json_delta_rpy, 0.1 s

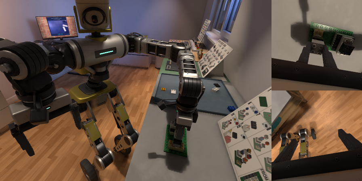R 331 -327 225, 0 0 -100, 0 -100 0, 110. L 516 39 97, 0 0 -100, -47 88 0, 31. Base. Camera 658 -357 520, -60 61 -51, 71 70 1

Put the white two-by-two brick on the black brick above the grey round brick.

{"left": {"position": {"x": 0.2, "y": -0.2, "z": -3.0}, "grip": 0.18}}
